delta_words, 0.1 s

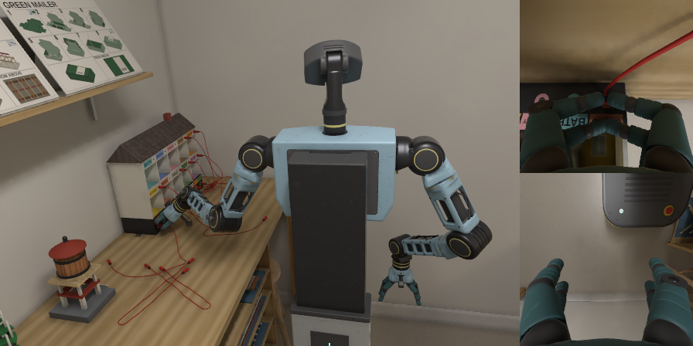R 430 1024 1261, 0 100 0, -96 0 27, 112, tips 19 -66 131, 19 66 131, -19 66 131, -19 -66 131. L -488 804 1556, -73 65 23, -30 0 -95, 2, tips 19 8 109, 19 -10 109, -19 -5 108, -19 4 107. Base. Camera 1681, -3 36 93, 100 8 0

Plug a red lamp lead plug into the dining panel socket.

R left 1 tipaway 0r500500500 L left 4 up 2 away 2 tipaway 2 tipleft 6 close 2t500484485i500523475m500520478r500481479 B500500500
